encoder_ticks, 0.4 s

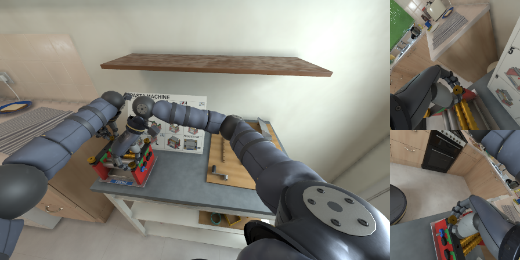R joints 75 29 -67 93 98 -76 -35, 505 -16 140, 0 0 -100, -9 100 0, 19, tips 15 29 124, 24 62 125, 6 62 125, -10 40 59, -21 40 53. L joints 89 -7 -82 39 46 -94 88, 711 24 140, -1 0 -100, -71 -71 0, 19, tips 15 -28 124, 24 -62 125, 7 -62 125, -10 -40 58, -21 -41 53. Torso joints 682. Base. Head -33 39. Camera 123 -48 545, 65 -43 -63, -55 -84 0
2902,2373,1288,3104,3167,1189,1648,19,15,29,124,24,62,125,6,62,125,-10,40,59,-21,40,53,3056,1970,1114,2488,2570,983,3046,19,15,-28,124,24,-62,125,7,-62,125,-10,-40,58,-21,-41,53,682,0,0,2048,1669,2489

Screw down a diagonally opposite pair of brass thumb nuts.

2918,2424,1247,3220,3016,1282,1983,3,14,37,122,23,59,124,6,58,124,-11,42,57,-21,41,52,3045,2092,1111,2682,2597,1087,2892,4,15,-35,123,23,-57,124,7,-58,124,-10,-41,57,-21,-41,52,683,0,0,2048,1670,2490
